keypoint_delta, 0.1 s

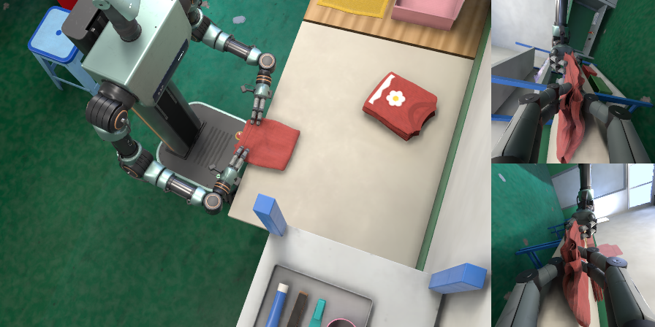R -280 1658 568, 45 16 88, 27 -96 3, 3, tips 0 -11 144, 12 9 145, -12 9 146. L -234 1659 685, -22 15 -96, -18 96 19, 4, tips 0 12 144, 12 -9 145, -12 -10 146. Base. Camera 1695, -15 94 30, 99 16 0

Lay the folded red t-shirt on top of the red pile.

R504485498495497502496507501t500522488i500483492m500483493 L504485499494497501497507502t500478488i500516492m500518492
